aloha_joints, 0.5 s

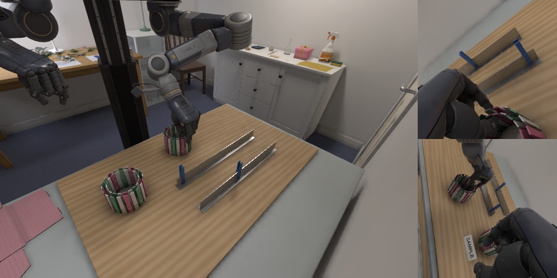R joints 68 93 -74 110 115 -71 -26, 403 -169 249, 0 1 -100, 36 93 0, 14, tips 15 26 124, 15 68 125, 7 44 74, -10 41 66, -21 39 59. L joints 34 88 -111 114 40 -87 114, 460 143 80, 5 3 -100, -91 -40 -6, 2, tips 15 -35 124, 16 -59 125, 7 -45 62, -10 -43 56, -22 -42 51. Torso joints 604. Base. Camera 942 -14 473, -70 36 -61, 42 90 4
[0.586, 1.530, -1.934, 1.988, 0.706, -1.518, 1.982, 0.02, 0.015, -0.035, 0.124, 0.016, -0.059, 0.125, 0.007, -0.045, 0.062, -0.010, -0.043, 0.056, -0.022, -0.042, 0.051, 1.185, 1.626, -1.283, 1.915, 2.001, -1.230, -0.454, 0.15, 0.015, 0.026, 0.124, 0.015, 0.068, 0.125, 0.007, 0.044, 0.074, -0.010, 0.041, 0.066, -0.021, 0.039, 0.059, 0.604, 0.000, 0.000, 0.000]

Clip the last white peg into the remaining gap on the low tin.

[0.600, 1.560, -1.885, 2.010, 0.749, -1.541, 1.955, 0.14, 0.015, -0.027, 0.124, 0.015, -0.067, 0.125, 0.007, -0.044, 0.071, -0.010, -0.040, 0.063, -0.022, -0.041, 0.055, 1.186, 1.627, -1.282, 1.916, 2.001, -1.231, -0.453, 0.15, 0.015, 0.027, 0.124, 0.014, 0.068, 0.125, 0.006, 0.044, 0.074, -0.010, 0.041, 0.065, -0.021, 0.039, 0.059, 0.604, 0.000, 0.000, 0.000]
